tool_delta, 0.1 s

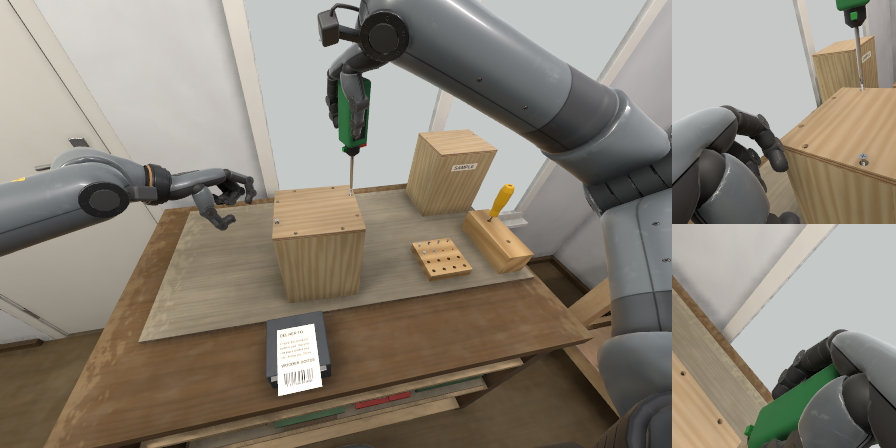R 21 167 441, 5 100 6, -42 -3 91, 35, tips 15 22 123, 26 73 125, 6 75 124, -15 74 121. L -191 321 385, 46 89 4, -41 25 -88, 20, tips 17 -21 108, 26 -72 109, 6 -44 75, -13 -40 67. Base. Head -8 43. Camera 576, 0 68 73, 100 0 0

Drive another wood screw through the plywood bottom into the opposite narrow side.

R499502515503501500486t508546479i498472490m500484495r501493499 L499498501500500500499t500500500i500500500m500500500r500500500 B500500500
